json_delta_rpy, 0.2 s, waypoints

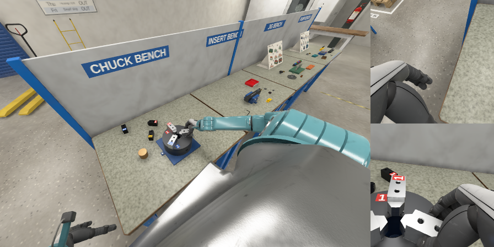R 425 -421 125, 26 36 -90, 79 -61 -1, 26, tips 14 27 124, 21 67 125, 4 68 124. L 287 118 229, -3 -55 -84, -68 -60 42, 96, tips 15 12 123, 21 -106 124, 4 -106 125. Base. Head -45 47. Camera 71 -56 743, 49 -48 -73, -70 -71 0

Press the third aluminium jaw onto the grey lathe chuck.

{"right": {"position": {"x": -1.4, "y": 0.0, "z": -10.0}, "rotation": {"roll": -0.1, "pitch": 0.2, "yaw": 0.0}, "grip": 0.11, "thumb": {"thumb_x": 4.0, "thumb_y": 32.9, "thumb_z": -13.0}, "index": {"index_x": -1.3, "index_y": -21.8, "index_z": -7.9}, "middle": {"middle_x": 0.9, "middle_y": -11.9, "middle_z": -3.9}}, "left": {"position": {"x": 0.2, "y": 0.0, "z": -0.1}}, "base": {"forward": 0.0, "left": 0.6, "turn_left": 0.0}, "head": {"pan": 0.1, "tilt": 0.0}}
